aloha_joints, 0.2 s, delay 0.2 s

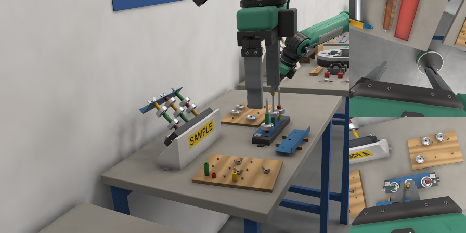R joints 93 68 -103 120 -120 67 67, 574 -348 185, 46 -5 -89, -12 -99 0, 14. L joints 23 110 -5 103 113 -104 11, 392 579 453, 0 0 -100, 0 -100 0, 110. Torso joints 723. Base. Camera 264 1134 611, 43 -84 -32, -90 -43 -10
[0.408, 1.924, -0.089, 1.794, 1.974, -1.813, 0.184, 1.00, 1.619, 1.188, -1.806, 2.099, -2.100, 1.171, 1.164, 0.13, 0.723, 0.000, 0.000, 0.000]

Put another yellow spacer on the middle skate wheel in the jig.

[0.408, 1.924, -0.090, 1.794, 1.973, -1.813, 0.184, 1.00, 1.532, 1.161, -1.860, 2.062, -2.215, 1.082, 1.226, 0.00, 0.723, 0.000, 0.000, 0.000]
